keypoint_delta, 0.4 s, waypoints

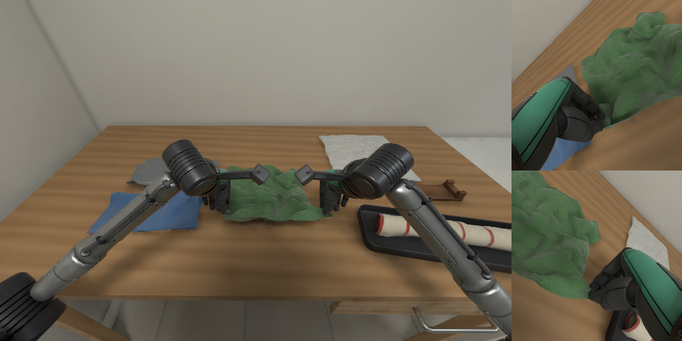R 165 389 315, 0 100 -5, 3 5 100, 0, tips 13 40 125, 17 52 126, 3 50 126, -13 47 122, -28 49 109. L -76 390 317, 0 100 -6, -3 -6 -100, 0, tips 13 -40 124, 19 -52 126, 4 -45 124, -13 -47 122, -28 -49 109. Base. Head 0 35. Camera 1336, 0 65 76, 100 0 0

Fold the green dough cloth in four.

R500503497500499495500499504t505526489i503485494m501492496l500501500 L500503497500499500500499500t505479491i501516493m501504498r500499500l500500500 B500500500 E500500
